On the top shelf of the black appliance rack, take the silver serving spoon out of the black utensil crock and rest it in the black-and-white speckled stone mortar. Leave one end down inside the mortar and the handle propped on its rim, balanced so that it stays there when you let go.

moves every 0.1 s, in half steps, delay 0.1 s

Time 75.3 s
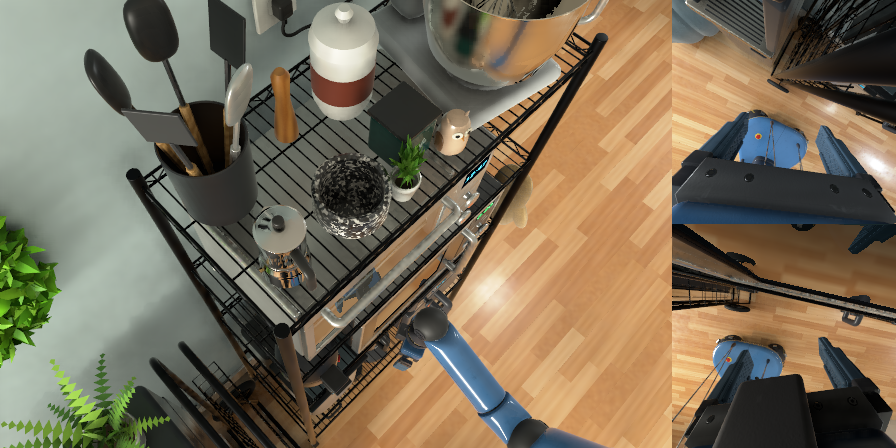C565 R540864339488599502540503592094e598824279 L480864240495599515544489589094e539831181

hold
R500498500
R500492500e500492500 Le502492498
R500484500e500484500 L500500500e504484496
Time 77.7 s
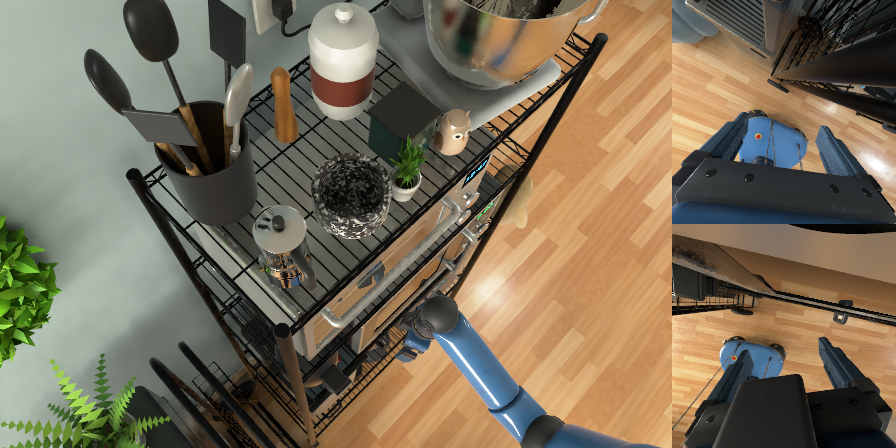C565 R538835338485599507541500591094e598802277 L480864240495599515545489589094e543808178

R473398473524504519500
R475396473524504519500
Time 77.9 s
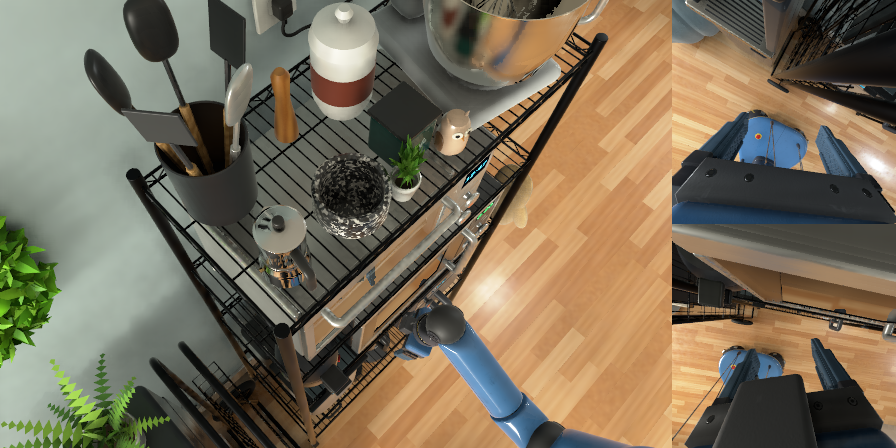C565 R535825335478596516542495590067e599803275 L480864240495599515545489589094e542808178

R475398473522506520500
R475396473522504520500
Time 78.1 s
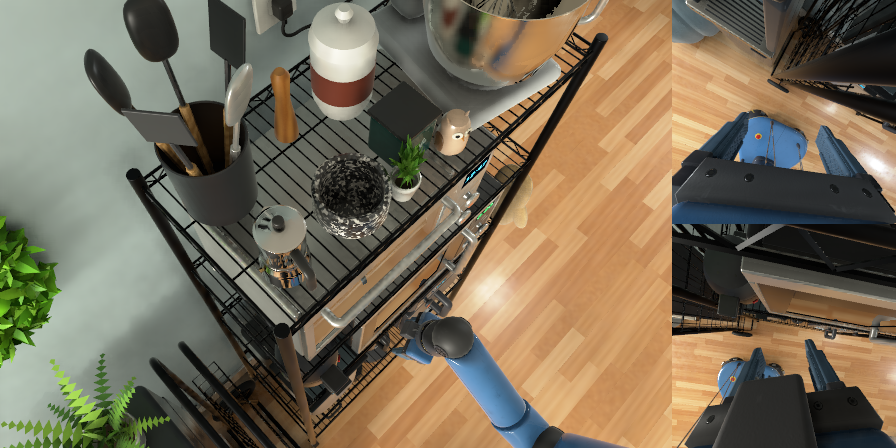C565 R532813332472592526544489589058e598803273 L480864240495599515545489589094e543808178

R477394474524504521500
R479394474524504521500
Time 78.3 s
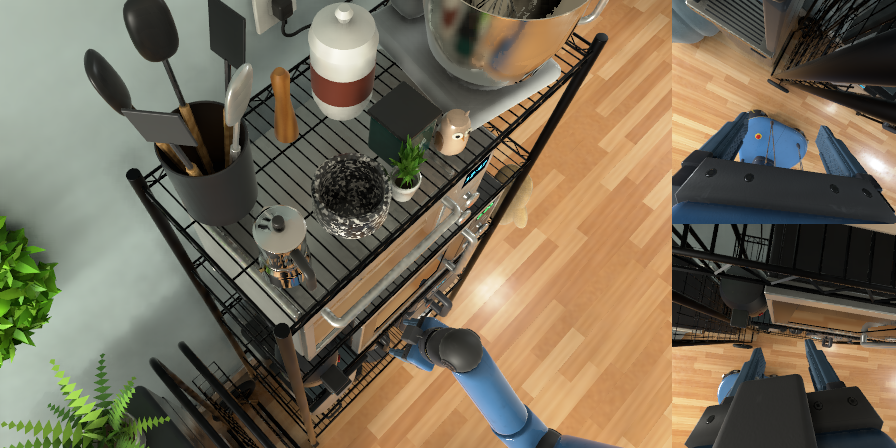C565 R529801329465587534547485587058e597803272 L480864240495599515545489589094e543808178

R479394474522504522500
R477394474522504522500
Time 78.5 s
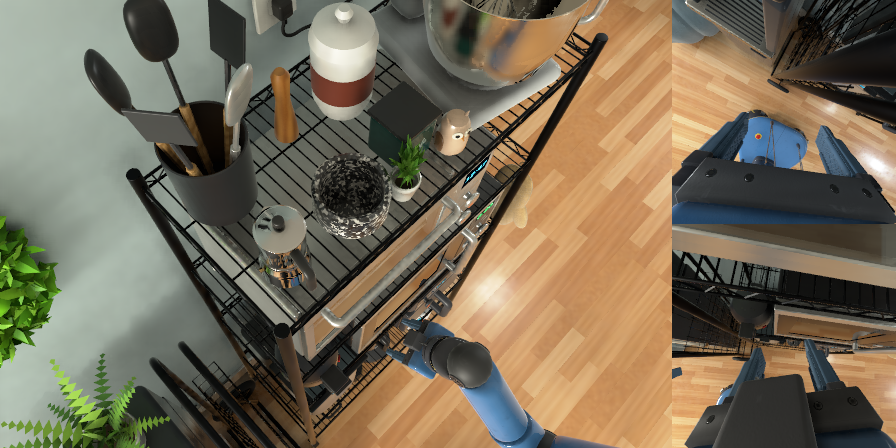C565 R527789326459581543550481584058e594802271 L480864240495599515545489589094e542808178

R479394474522504520500
R479392474520502522500
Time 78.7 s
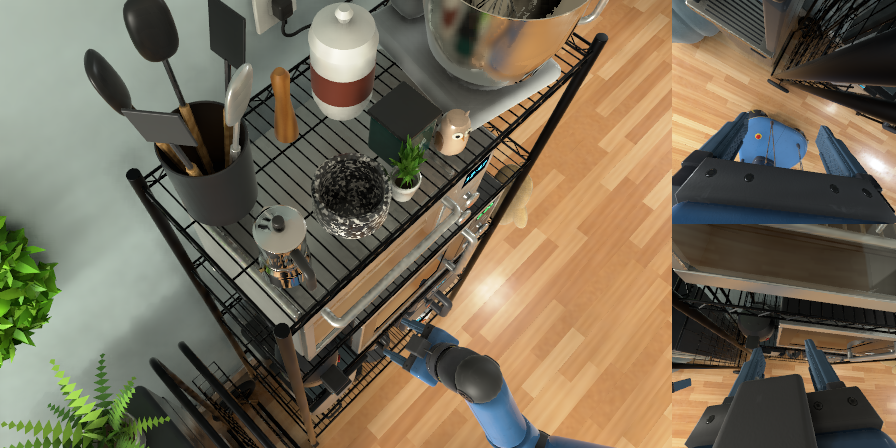C565 R525777323453573550553478582058e590801271 L480864240495599515545489589094e542808178

R478392476520502522500
R480392478520502522500
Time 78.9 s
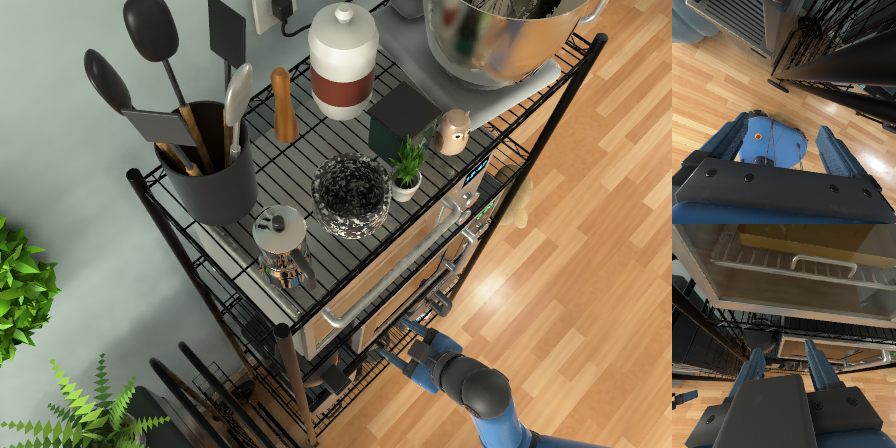C565 R522765320448564556556476580058e585799271 L480864240495599515545489589094e542808178

R480392478518502522500
R480390478516502522500
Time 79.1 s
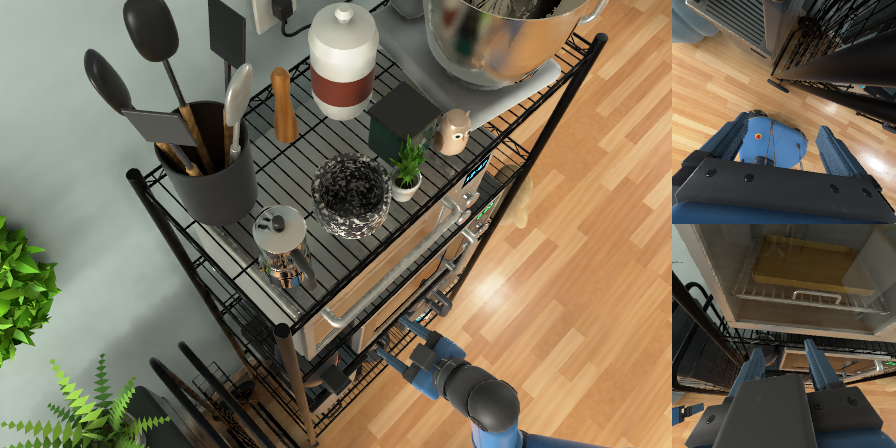C565 R520753318443555561559475577058e579796271 L480864240495599515545489589094e542808178

R482390480516502520500
R482390482514502520500
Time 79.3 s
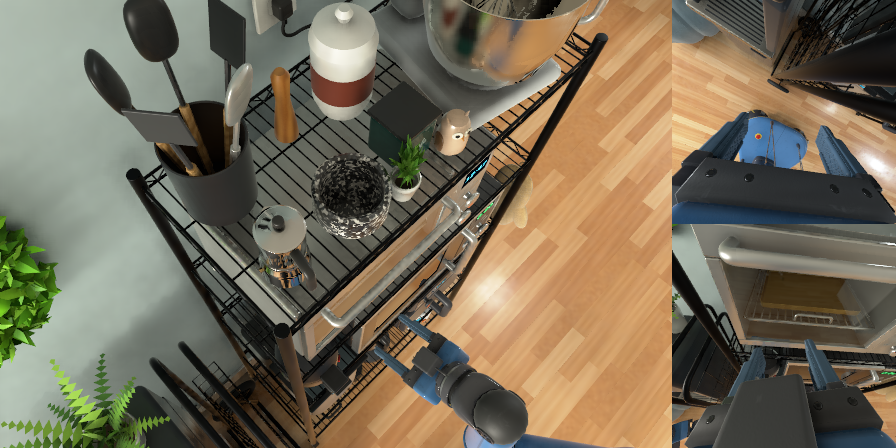C565 R518741315439546565561475575058e571791270 L480864240495599515545489589094e542808178

R479390486512500517500
R479390488512500517500
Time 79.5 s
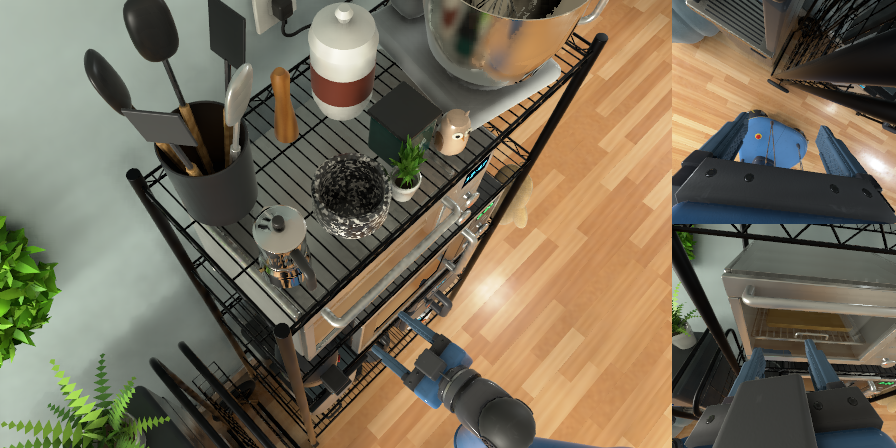C565 R516728313437538568564476573058e563785270 L480864240495599515545489589094e543808178

R481390490510500517500
R481392492509500515500
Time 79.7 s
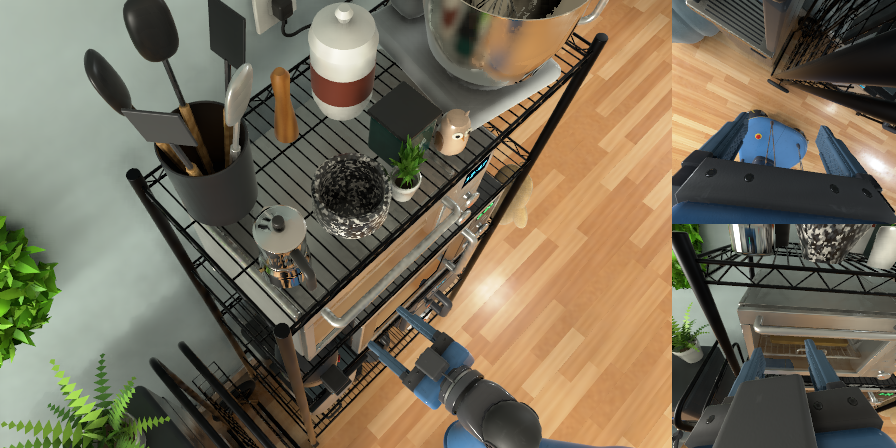C565 R514719312435533569565476572058e555778270 L480864240495599515545489589094e543808178

R481390494509498513500
R480390496507498511500
